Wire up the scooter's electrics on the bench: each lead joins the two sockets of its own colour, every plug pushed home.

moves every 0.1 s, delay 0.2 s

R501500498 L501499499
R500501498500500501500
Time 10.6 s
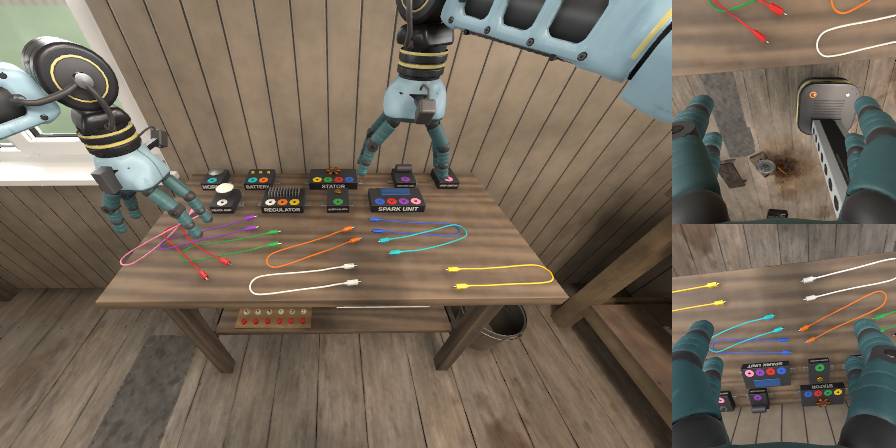C543 R524554348500600500400500507112t519434631i519566631m481566631r481434631e566513285 L423572332500600500600500493112t519566631i519434631m481434631r481566631e381531269

R494504498499499505500
R484509497497498512500
R471515494494496521500
R458517491492496530500e514519510
R446515487490497540500e518524511
R438505485487500549500e523531511
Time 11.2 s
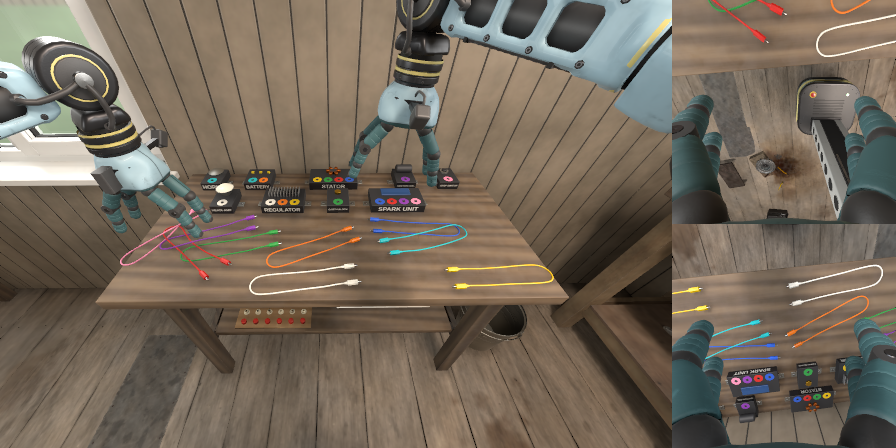C543 R519557348488599496401489505112t519434631i519566631m481566631r481434631e568515287 L423572332500600500600500493112t519566631i519434631m481434631r481566631e381531269

R436490486483505558500e528539512
R443471493479512564500e533547510
R459454505474521568500e536551507
R483442523467530568500e539558501
R514442544460538566500e541562494
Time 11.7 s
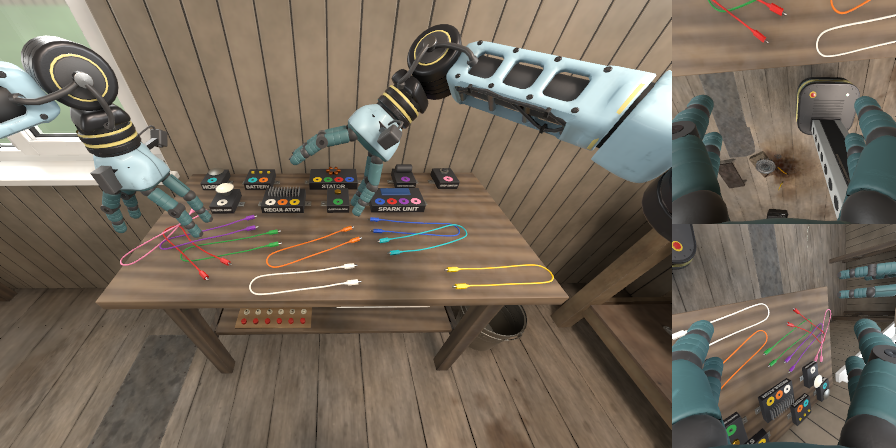C543 R491556342426564480433428517112t519434631i519566631m481566631r481434631e578528292 L423572332500600500600500493112t519566631i519434631m481434631r481566631e381531269

R547456564451544562500e541563487
R578485577443547555500e541562479
R599524578434546547500e541561469
R608565564427542539500e539559461
R604600538421535530500e536551454
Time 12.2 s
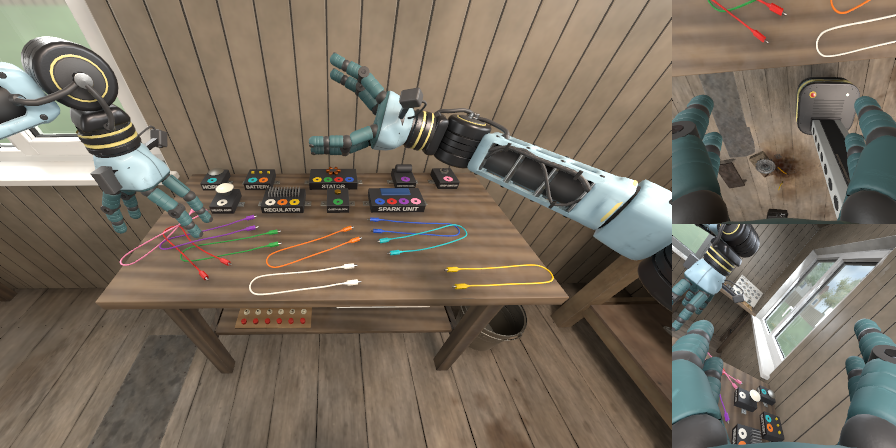C543 R497534363406476523534440573112t519434631i519566631m481566631r481434631e595552288 L423572332500600500600500493112t519566631i519434631m481434631r481566631e381531269

R591620506421527520500
R575616479428519505500e529524454
R567593467442512488500e523507463
R567565464455507474500e517492476
R570542462464502467500e514485482
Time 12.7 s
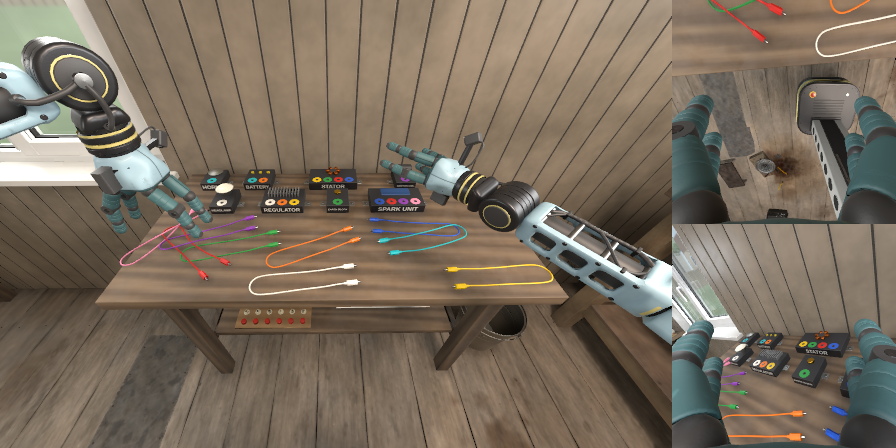C543 R539573379442511581576541549112t519434631i519566631m481566631r481434631e611572270 L423572332500600500600500493112t519566631i519434631m481434631r481566631e381531269

R573525459469500466500e511485486
R572514455471498468500e509485488
R567507451471497471500e507486491
R561501449472496475500e506486492
R553496449474496479500e505490492
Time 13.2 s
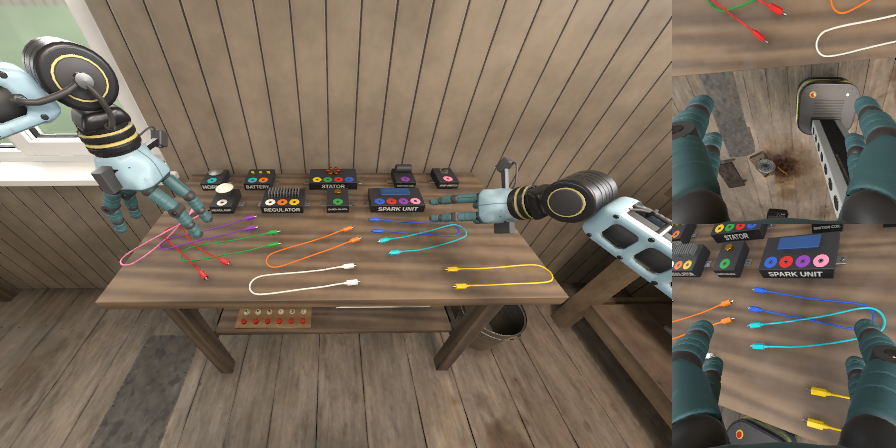C543 R569594363466571561594524524112t519434631i519566631m481566631r481434631e618567260 L423572332500600500600500493112t519566631i519434631m481434631r481566631e381531269

R545492451477496483500
R538490456480497487500
R530490462483497490500
R523491470486498492500
R515494479490498495500
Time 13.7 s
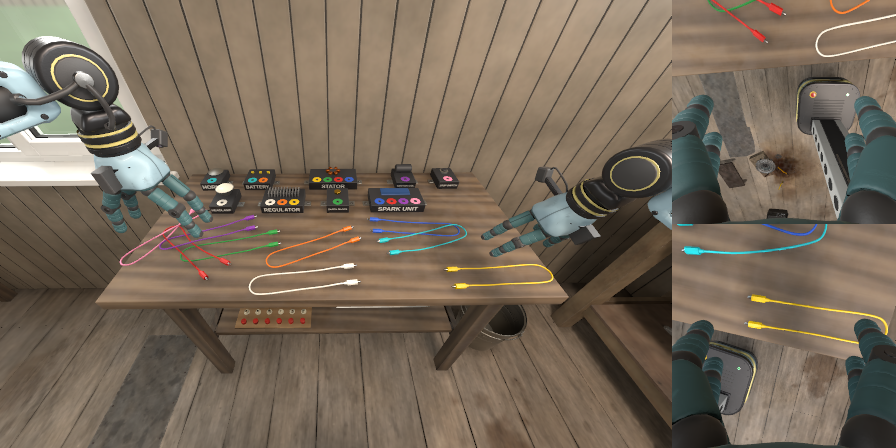C543 R592593342488595530597504525112t519434631i519566631m481566631r481434631e621562255 L423572332500600500600500493112t519566631i519434631m481434631r481566631e381531269

R508496488
hold
R501498498499500499500
R500499499
hold
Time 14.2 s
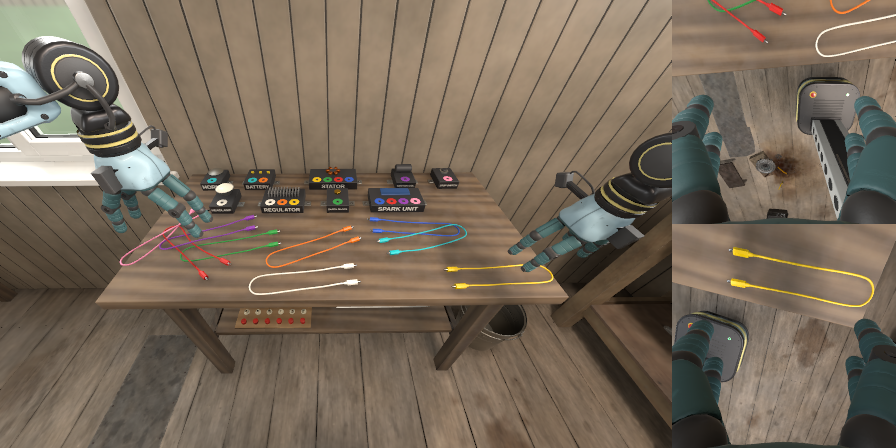C543 R599591334495598517596501527112t519434631i519566631m481566631r481434631e621560254 L423572332500600500600500493112t519566631i519434631m481434631r481566631e381531269

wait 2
R500499498
hold
R499499497
R499499498
hold
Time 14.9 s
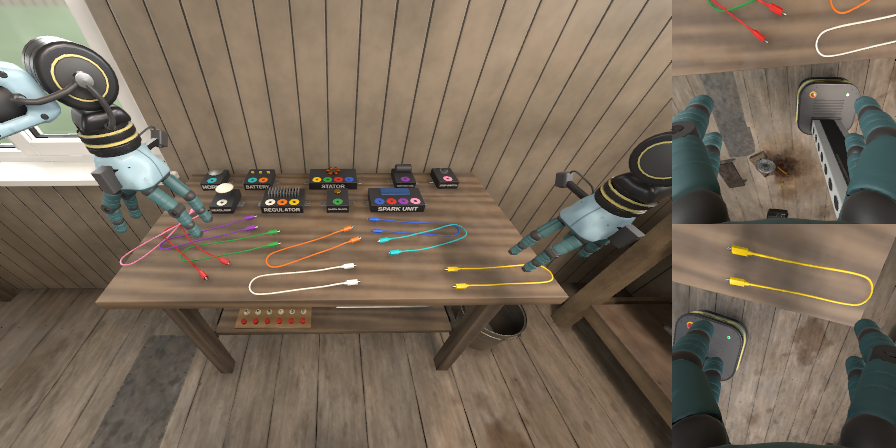C543 R599591333495599517596500527112t519434631i519566631m481566631r481434631e621560254 L423572332500600500600500493112t519566631i519434631m481434631r481566631e381531269

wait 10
L501500499
L505503499500499497500
L513507499499498492500
L524512500498496486500
L535515501497494479500
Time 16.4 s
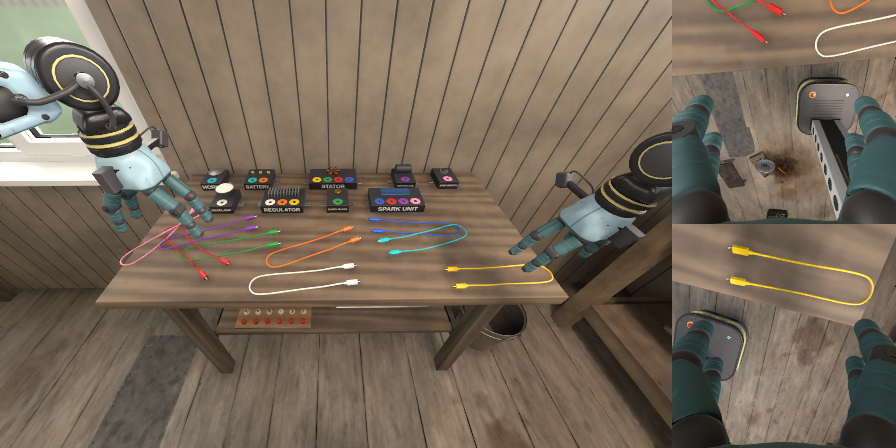C543 R599591333495599517596500527112t519434631i519566631m481566631r481434631e621560254 L423572332501600500600499493112t519566631i519434631m481434631r481566631e381531270

L547516501495490472500
L556515502492486465500
L562511504489480459500
L565503509485473454500
L561495517480465451500
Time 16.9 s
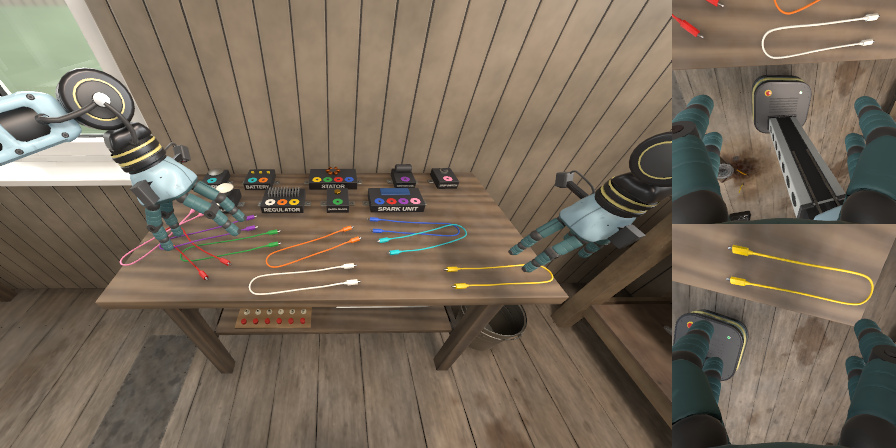C543 R599591333495599517596500527112t519434631i519566631m481566631r481434631e621560254 L440578333532594496595468505112t519566631i519434631m481434631r481566631e380535271

L552489528474457448500e495531502
L535488542467449447500e494534499
L511494557460441447500
L483508569452435449500
L458523572445430450500
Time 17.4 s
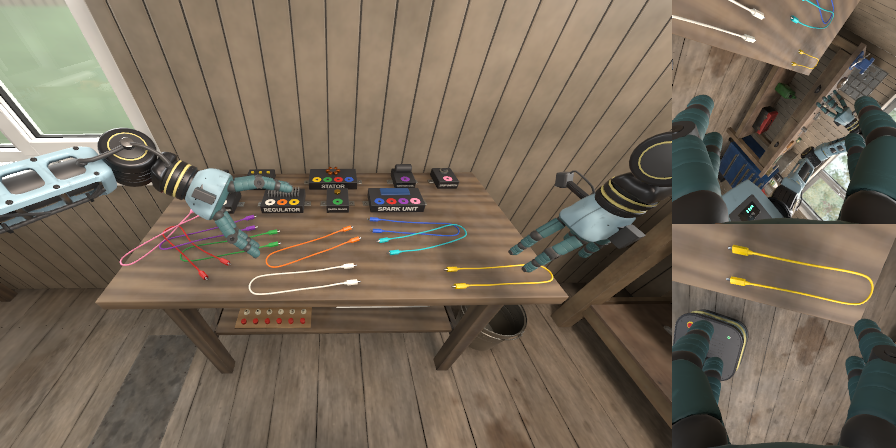C543 R599591333495599517596500527112t519434631i519566631m481566631r481434631e621560254 L466576343587549507536428560112t519566631i519434631m481434631r481566631e379546273

Re499500500 L448521559441433451500e492524484
L456499537445444450500e493516482
L472469519456455448500e495509486
L485455512466460446500e498505494
L491465514471460449500e504507508
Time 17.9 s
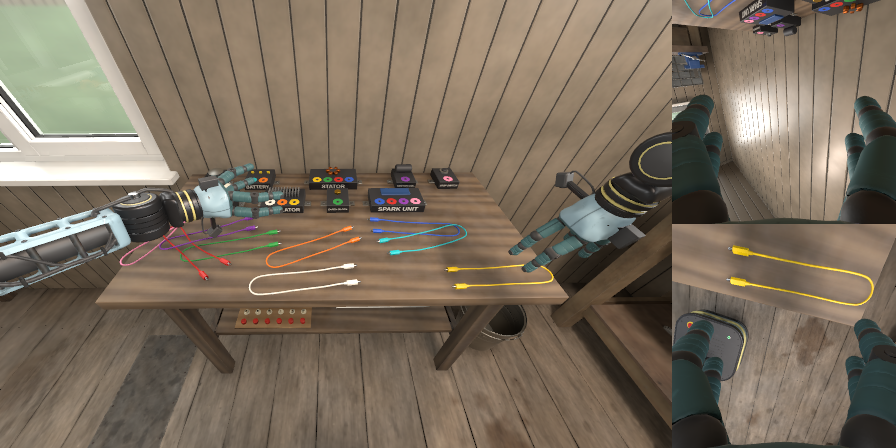C543 R599591333495599517596500527112t519434631i519566631m481566631r481434631e621560253 L453580370571516568430506571112t519566631i519434631m481434631r481566631e376556267

L490487515474458455500e510510520
L486510512474457461500e514514526
L477529504471455467500e515515526
L466546493466453473500e515517523
L453560480459452478500e513515518
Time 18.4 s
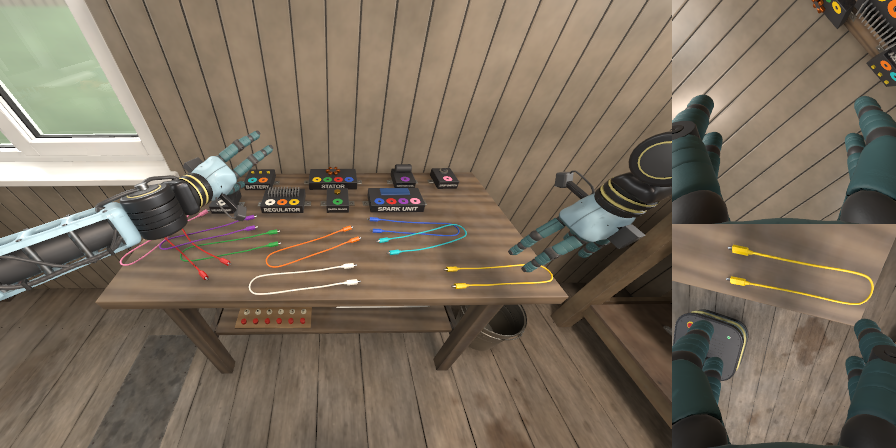C543 R599591333495599517596500527112t519434631i519566631m481566631r481434631e621560254 L446569378529516594438578506112t519566631i519434631m481434631r481566631e377559270

L446565466453452479500e509511512
L446557457453453474500e505506506
L452538456459452468500
L461517460467451464500
L469500466475451464500
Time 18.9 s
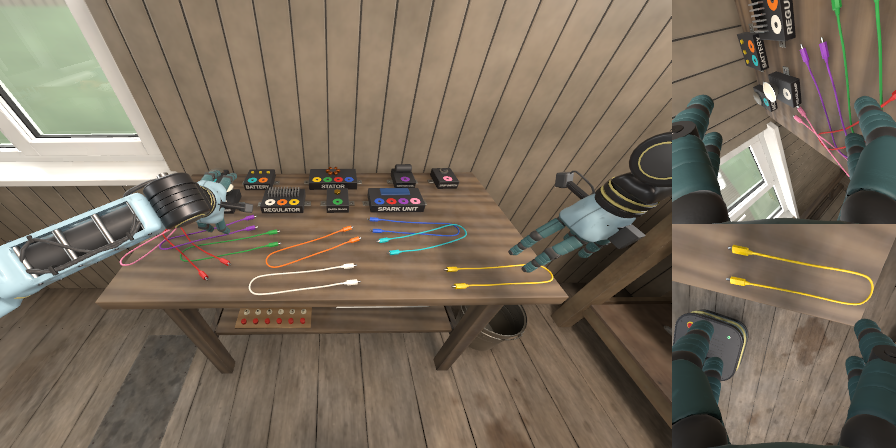C543 R599591333495599517596500527112t519434631i519566631m481566631r481434631e621560254 L426594368481567572494572431112t519566631i519434631m481434631r481566631e381564276

L477490471480454466500
L483484475484459470500
L488483480486465475500
L492483484489472480500
L495486488491479484500
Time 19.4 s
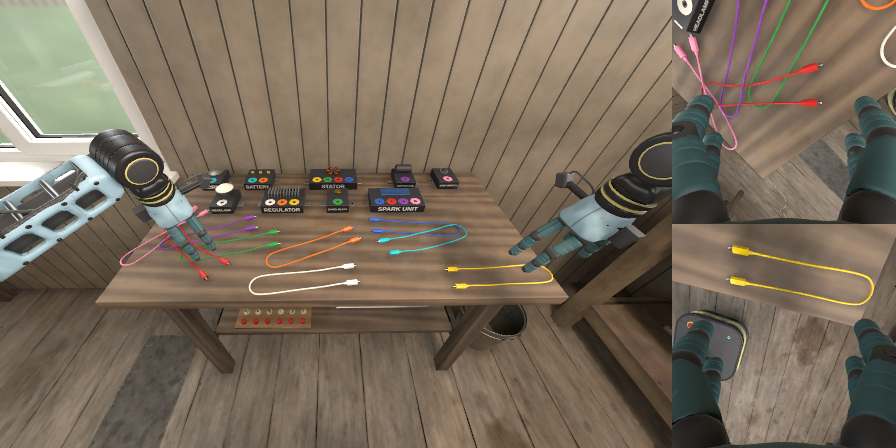C543 R599591333495599517596500527112t519434631i519566631m481566631r481434631e621560254 L413597353491595529571526435112t519566631i519434631m481434631r481566631e379563273

L497490491494486489500
L499494494
hold
hold
hold
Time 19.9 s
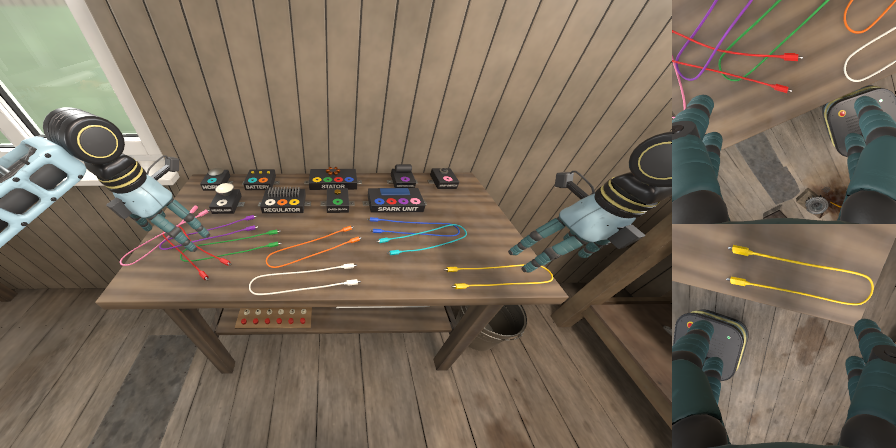C543 R599591333495599517596500527112t519434631i519566631m481566631r481434631e621560254 L411591347507598516591501458112t519566631i519434631m481434631r481566631e378561272

L500499499500500500500
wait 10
B502501501
B509503502
L499500500 B520506504
B531509507
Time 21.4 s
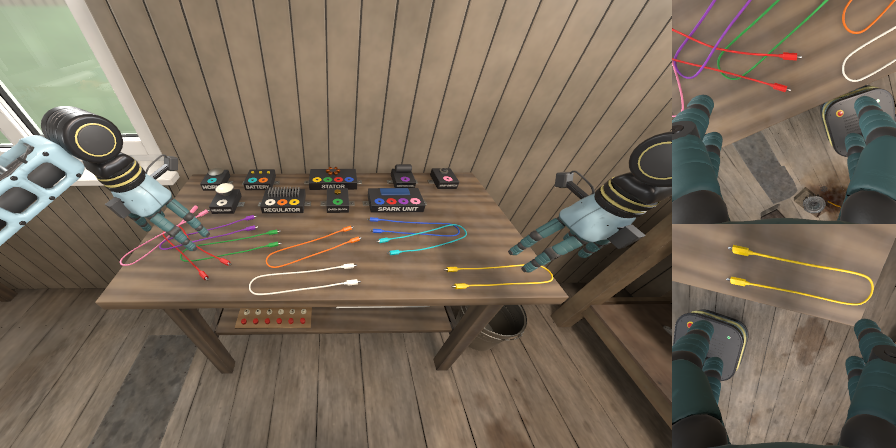C543 R599591333495598517596500527112t519434631i519566631m481566631r481434631e621560254 L411591347507598516591500459112t519566631i519434631m481434631r481566631e378561272

B539512509
B545514510
B550516511
B553517512
B553517513
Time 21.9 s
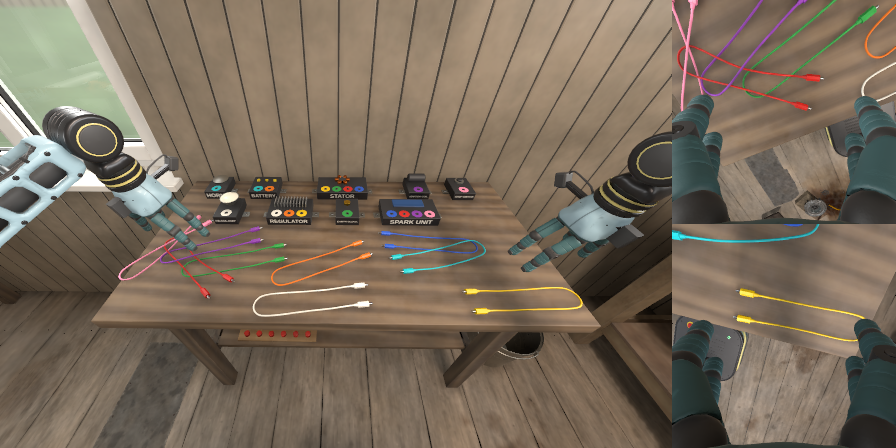C543 R599591334495599516596500527112t519434631i519566631m481566631r481434631e621560254 L411591348507599516591500459112t519566631i519434631m481434631r481566631e378561273

B551516512
B548515511
B542513509
B534511508
B525508506
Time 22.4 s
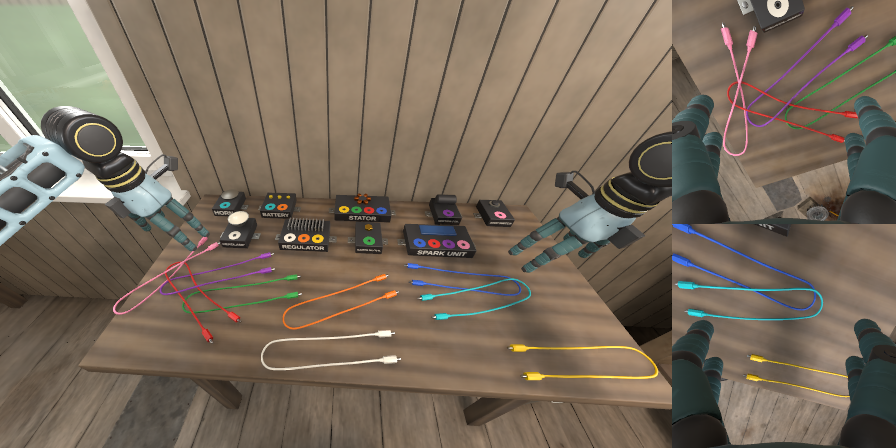C543 R599591333495599516596500527112t519434631i519566631m481566631r481434631e621560253 L411591347507599516591500459112t519566631i519434631m481434631r481566631e378561271

B515505504
hold
hold
B500500500
R500503500e499504503 L501503500e502504503
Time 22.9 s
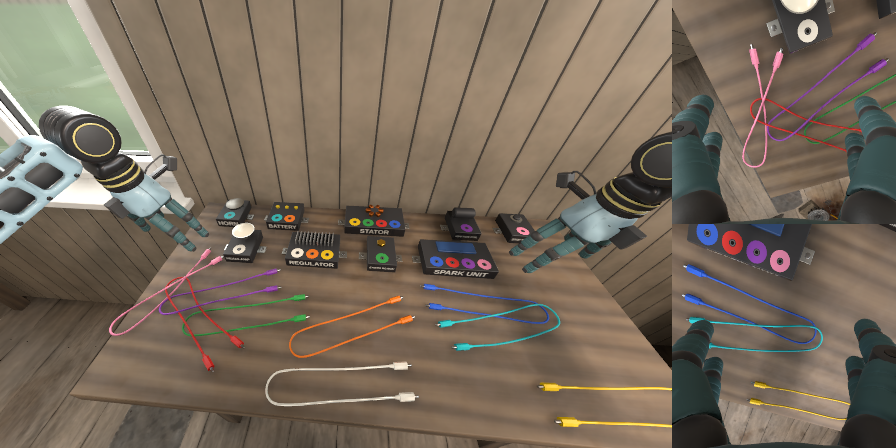C543 R599591332496599516596500527112t519434631i519566631m481566631r481434631e622560252 L411591347507599516591500459112t519566631i519434631m481434631r481566631e378561270

R499510502e499510503 L500511502e501510503
R499516501e499516502 L500516501e501516502
R500515498e500517501 L500514498e501517501
L500508498
hold
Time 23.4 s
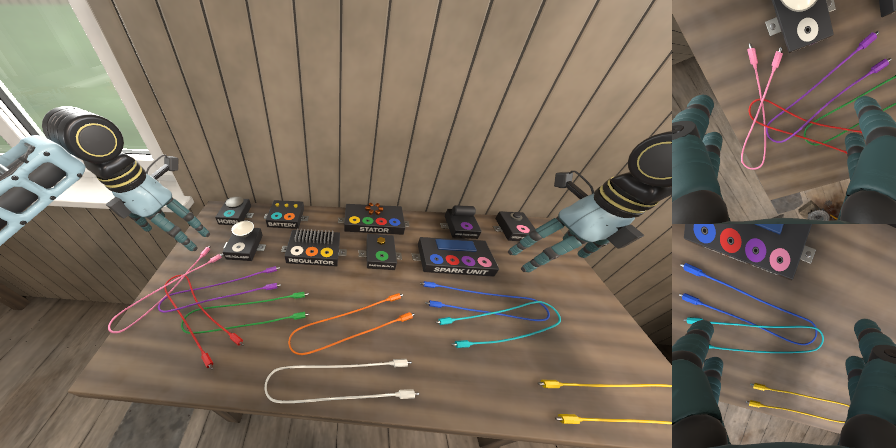C543 R599591333495599516596500527112t519434631i519566631m481566631r481434631e621560253 L411591347507599516591500459112t519566631i519434631m481434631r481566631e378561272

hold
L500500499
hold
R500500499
hold
R497501498500499500500t500512500i500488500m500488500r500512500
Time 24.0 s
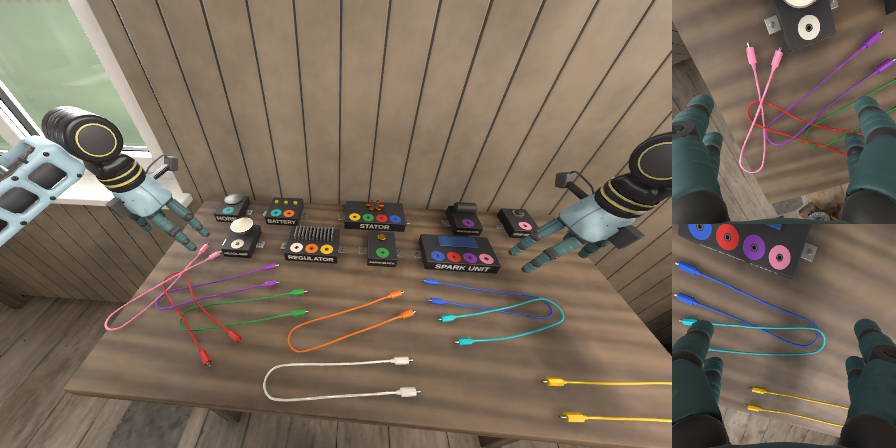C543 R599591333495599517596500527112t519434631i519566631m481566631r481434631e621560254 L411591347507599516591500459112t519566631i519434631m481434631r481566631e378561272

R492503495500497499500
R486505492500489498500t500511500i500489500m500489500r500511500
R480507489500477496500t500510499i500490499m500490499r500510499
R477508487500464494500t500511499i500489500m500489500r500511500
R475509486500454492500t500511494i500489496m500489496r500511496
R476508485500449491500t500514486i500488489m500488489r500511489
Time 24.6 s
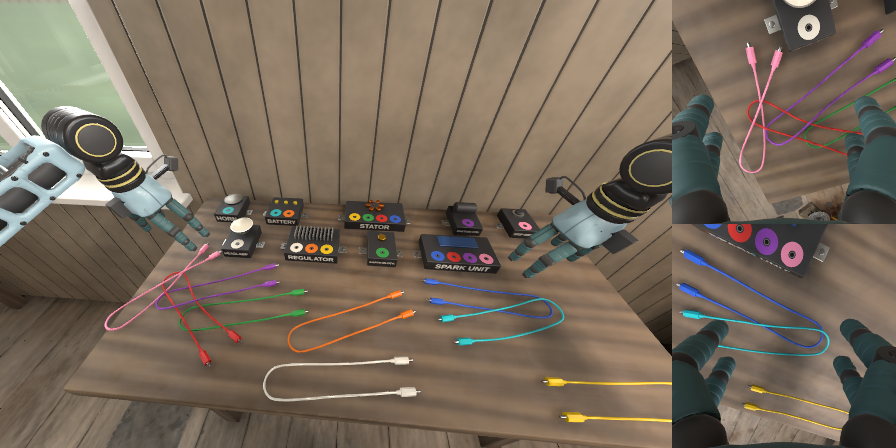C543 R595593331496599516592498538089t519448631i519553631m481553631r481447631e621560253 L411591347507599516591500459112t519566631i519434631m481434631r481566631e378561272

R478508484499446491500t500516483i500485484m500485484r500515484
R480508483499445492500t500513486i500485484m500485484r500515484
R482508483498445493500t500510490i500488487m500488487r500512487
R484508483498445493500t500508494i500491491m500491491r500509491
R486507483498445493500t500508497i500492495m500492495r500508495
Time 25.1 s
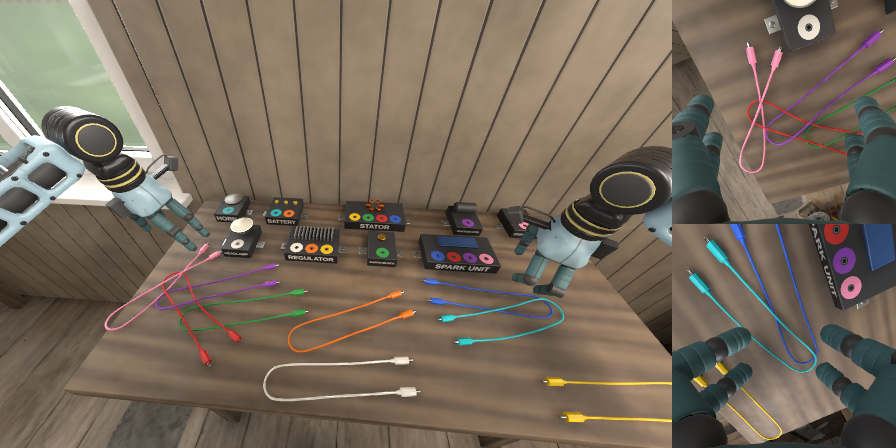C543 R585596325498599513540489591047t519470615i519533618m481533618r481467618e622561252 L411591347507599516591500459112t519566631i519434631m481434631r481566631e378561272

R488507483499444493500t500503499i500492497m500492497r500508497
R490506484498444493500t500503500i500497499m500497499r500503499
R491506485498444494500t500501500i500499499m500499499r500501499e501497498
R492506486498444494500t500504498i500495497m500495497r500505497
R494506487498444495500t500501500i500499500m500499500r500501500
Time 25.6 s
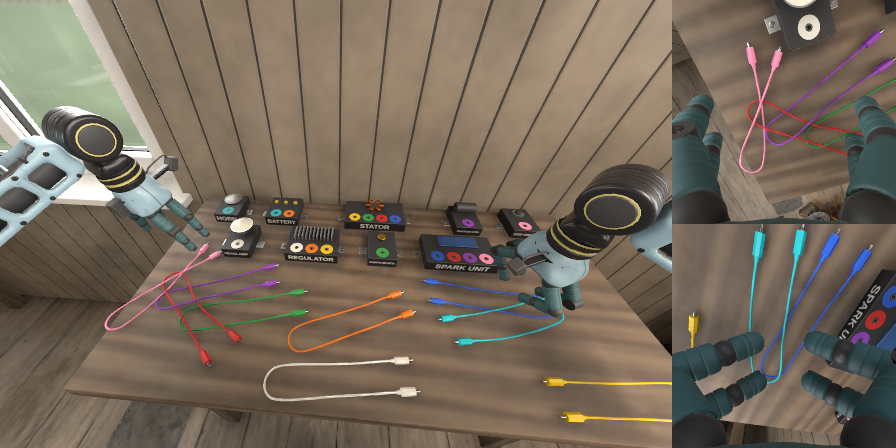C543 R579600318499600510458491591026t519479609i519521609m481521609r481479609e622562251 L411591347507599516591500459112t519566631i519434631m481434631r481566631e378561272

R495505487497444495500t500504498i500494497m500494497r500506497
R496506488497444495500t500499501i500500501m500500501r500500501
R496506490497444496500
R496506492497444496500
R496506494497444496500
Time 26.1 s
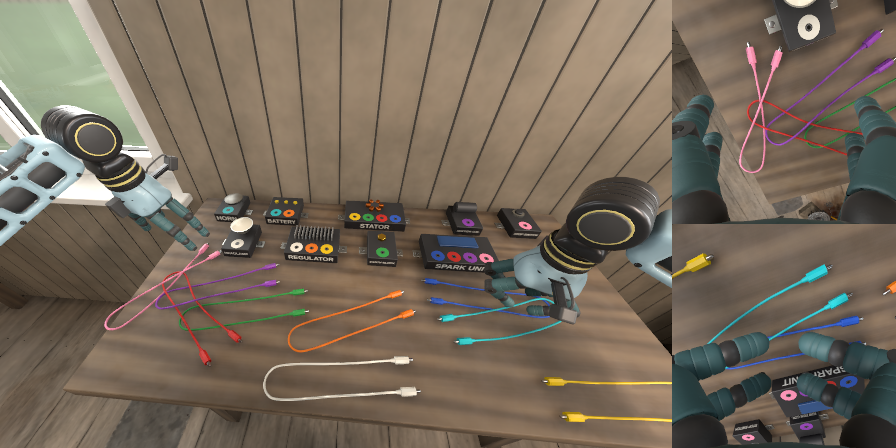C543 R576602312501600506404499529019t519483608i519517607m481517607r481482607e622561250 L411591347507598516591500459112t519566631i519434631m481434631r481566631e378561272

R495507495497444497500
R495507496497444497500
R494508497497444498500
R493509499497444498500
R492512500497445498500
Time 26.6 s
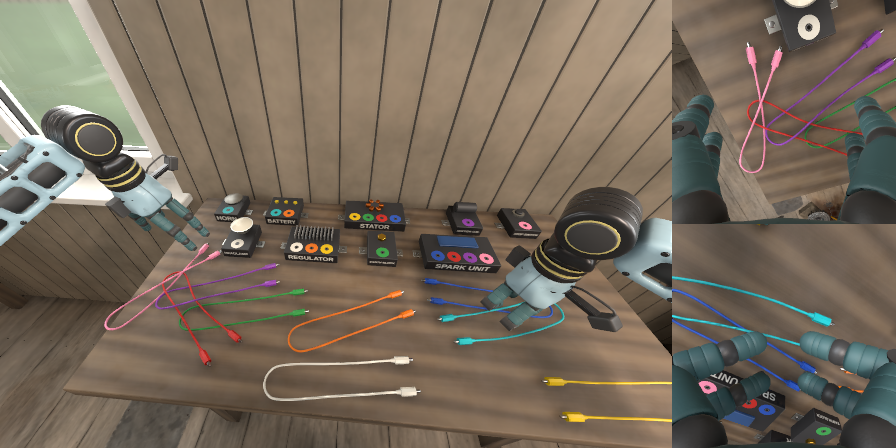C543 R574605310502600503415503448022t519481609i519519609m481519609r481481609e622562250 L411591347507599516591500459112t519566631i519434631m481434631r481566631e378561272

R490514500497445498500e497504509
R489518500498449499500
R488521499498456500500
R488523498499468500500
R489523496500482500500
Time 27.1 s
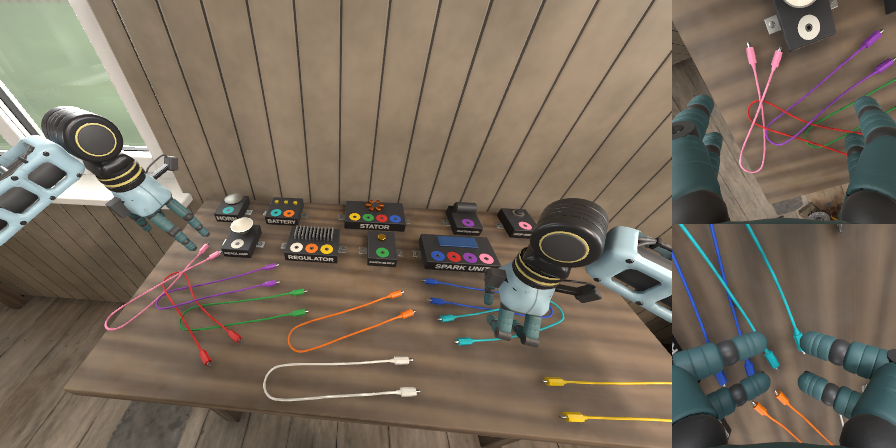C543 R571611310504600500481501402022t519481609i519519609m481519609r481481609e621564254 L411591347507599516591500459112t519566631i519434631m481434631r481566631e378561272

R492518496
R496510497
R499504498
hold
R500500499
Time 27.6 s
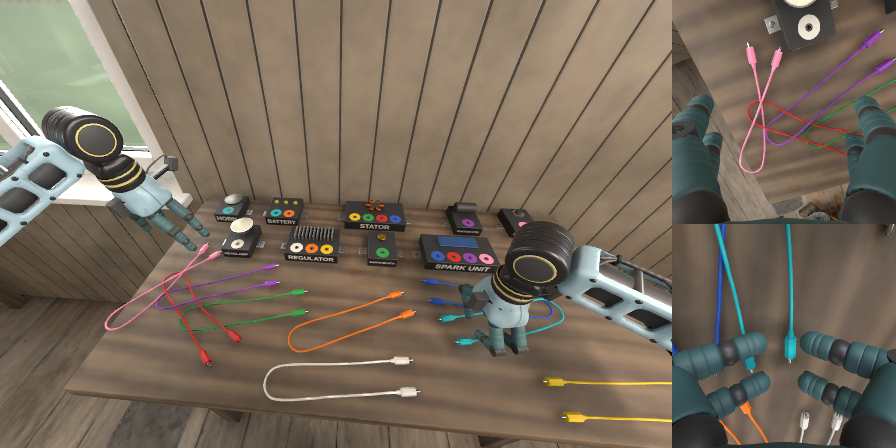C543 R567620309504600500510500400022t519481609i519519609m481519609r481481609e620568255 L411591347507599516591500459112t519566631i519434631m481434631r481566631e378561272

hold
R500500499
R501502499
R503504498
R505508497
R506511497
R506513497500499500500
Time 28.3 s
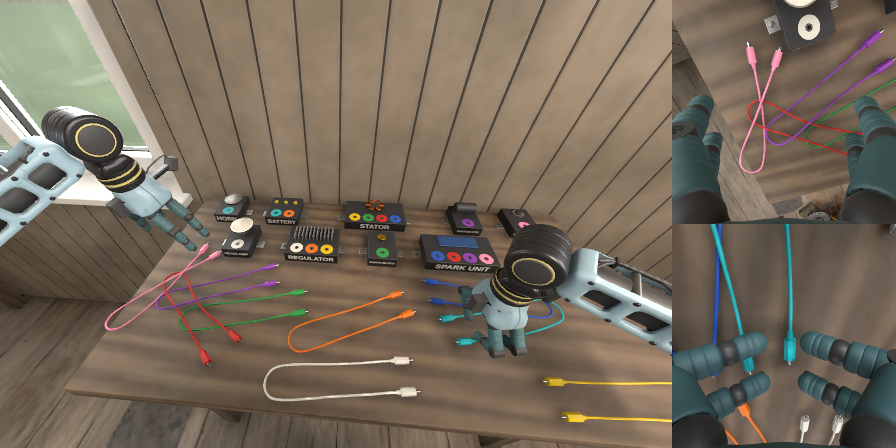C543 R567621309503600500509500400022t519481609i519519609m481519609r481481609e620568255 L411591347507599516591500459112t519566631i519434631m481434631r481566631e378561272

R506514497
R504514497
R503514497
R502514498
R501513499
